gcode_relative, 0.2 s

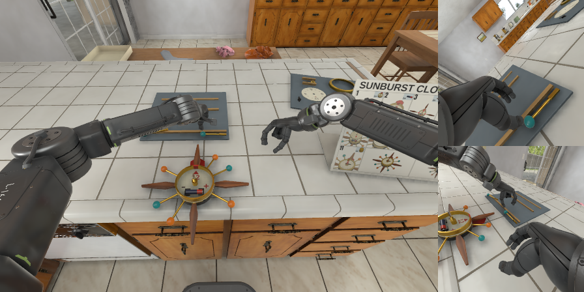R 500 -166 118, -35 36 -86, 83 54 -11, 31, tips 13 17 104, 19 61 105, 5 61 105, -8 34 55, -18 33 50. L 660 52 70, 18 -3 -98, -97 17 -18, 35, tips 13 -16 105, 20 -63 105, 6 -63 105, -8 -34 55, -18 -33 50. Base. Head -1 49. Camera 133 -3 545, 65 -1 -76, -1 -100 0

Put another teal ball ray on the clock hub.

T2 G91 G1 X-6.3 Y1.8 Z-21.1 A0.0 B0.0 C-0.2 S35.0
